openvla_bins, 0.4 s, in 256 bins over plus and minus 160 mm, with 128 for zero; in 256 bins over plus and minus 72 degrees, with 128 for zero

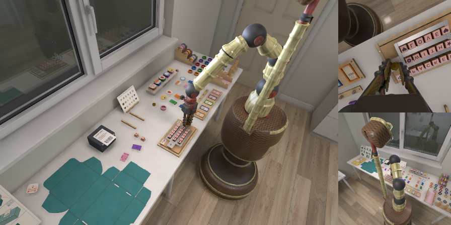R 116 68 1384, -6 69 72, -81 39 -44, 23. Base. Camera 1085, 7 -69 -72

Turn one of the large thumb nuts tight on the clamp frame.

128 128 128 122 186 188 25 128 128 128
